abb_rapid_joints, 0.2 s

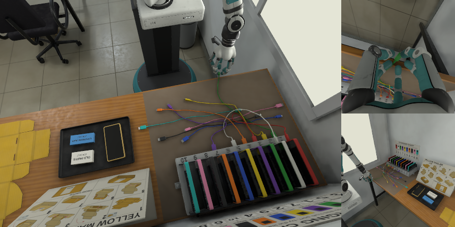R joints -43 26 128 -36 23 24, 414 255 833, 24 -9 -97, 61 79 8, 33, tips 0 -26 146, 22 -7 146, 14 20 145, -14 19 146, -22 -7 145. Torso joints 654. Base. Camera 929 -98 1599, -38 6 -92, 20 98 -2
MoveAbsJ [-43.3,25.8,128.0,-35.7,23.4,24.1], vmax, fine, tool0;
g_MoveTo 32.6;
Set_thumb [0.0,-25.5,145.8];
Set_index [21.7,-7.2,145.7];
Set_middle [14.0,19.6,145.4];
Set_ring [-13.5,18.9,145.5];
Set_little [-22.5,-7.1,145.4];
Set_torso [654.0];
Set_base [0.0,0.0,0.0];

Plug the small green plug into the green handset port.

MoveAbsJ [-43.2,27.4,127.9,-37.6,22.1,26.3], vmax, fine, tool0;
g_MoveTo 29.0;
Set_thumb [0.0,-26.6,146.8];
Set_index [24.7,-8.2,146.7];
Set_middle [15.0,21.6,146.4];
Set_ring [-15.5,20.9,146.5];
Set_little [-24.5,-8.1,146.4];
